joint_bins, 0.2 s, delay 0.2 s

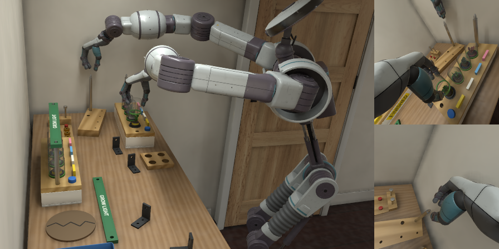R joints 128 27 -114 53 83 -59 52, 1029 -278 1139, 1 1 -100, 94 -35 0, 30, tips 21 33 153, 34 83 154, 9 83 154. L joints 122 26 -102 105 59 -72 81, 738 -62 1063, 0 0 -100, -99 11 0, 49, tips 21 -23 153, 34 -92 155, 9 -92 155. Torso joints 481. Base. Camera 327 1684 1732, 8 -92 -39, -99 -13 9

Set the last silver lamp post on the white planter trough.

122 128 126 130 123 133 133 64 128 128 128 128 128 128 128 128 128 123 128 124 129 119 133 134 74 128 128 128 128 128 128 128 128 128 130 128 128 128
